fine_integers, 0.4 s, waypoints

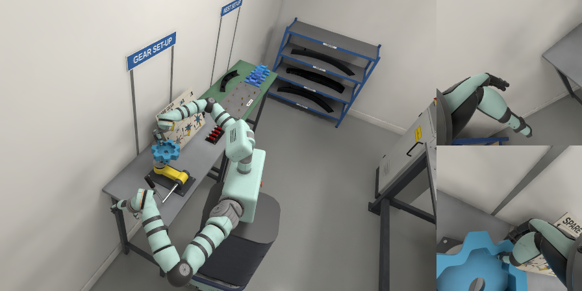R 547 -171 188, -23 16 -96, 77 -57 -28, 21, tips 13 22 105, 17 55 105, 4 55 105. L 478 333 245, 0 0 -100, -100 0 0, 81, tips 13 10 103, 18 -89 104, 3 -89 105. Base. Camera 98 860 1301, 8 -72 -69, -96 -25 15
54720,-17097,18816,-25764,-13060,1932,2060,1252,2181,10470,1735,5497,10498,373,5505,10490,47814,33303,24491,22215,-22183,-27,8060,1268,1029,10332,1783,-8900,10427,344,-8949,10526,0,0,0

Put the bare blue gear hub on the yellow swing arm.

56788,-13993,17222,-26122,-13053,1685,605,1548,4943,9412,1687,3801,9878,355,4729,10207,47780,33370,24486,22211,-22188,2,8060,1268,1029,10332,1783,-8900,10427,344,-8949,10526,15,0,1
